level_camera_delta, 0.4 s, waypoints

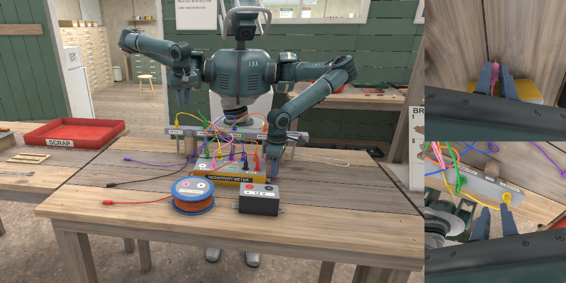R -117 295 1070, -2 98 20, -90 8 -44, 19. L 233 507 878, 3 100 -1, -43 0 -90, 15. Base. Camera 539, 0 40 92, 100 0 0

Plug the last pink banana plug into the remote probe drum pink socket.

L500492500500500500485 B500500500
